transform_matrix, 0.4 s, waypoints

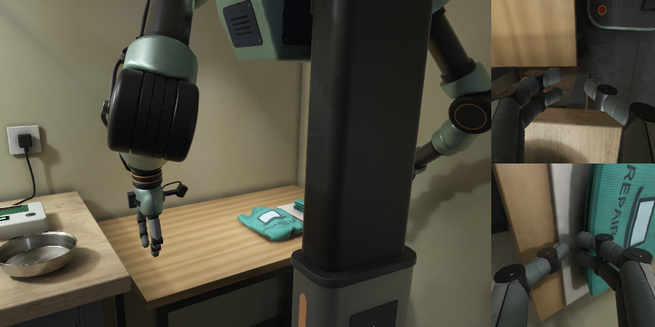R 332 -428 39, 57 6 -82, 82 9 57, 8, tips 0 -13 146, 12 12 146, -12 12 146. L 208 276 142, 14 -5 -99, -99 1 -14, 22, tips 0 20 145, 12 -19 147, -12 -19 146. Base. Camera -580 445 520, 87 -43 -24, -44 -90 1
right matrix: -0.106 0.816 0.569 0.332 0.994 0.086 0.062 -0.428 0.001 0.572 -0.820 0.039; gripper: 0.008; thumb: 0.000 -0.013 0.146; index: 0.012 0.012 0.146; middle: -0.012 0.012 0.146
left matrix: -0.013 -0.990 0.138 0.208 -0.999 0.005 -0.054 0.276 0.053 -0.139 -0.989 0.142; gripper: 0.022; thumb: 0.000 0.020 0.145; index: 0.012 -0.019 0.147; middle: -0.012 -0.019 0.146
base: 0.000 0.000 0.000

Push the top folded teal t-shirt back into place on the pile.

right matrix: -0.106 0.816 0.569 0.338 0.994 0.087 0.061 -0.428 0.001 0.572 -0.820 0.039; index: 0.012 0.012 0.147
left matrix: -0.013 -0.990 0.138 0.208 -0.999 0.005 -0.054 0.276 0.053 -0.138 -0.989 0.142; gripper: 0.023; thumb: 0.000 0.021 0.145; index: 0.012 -0.020 0.147
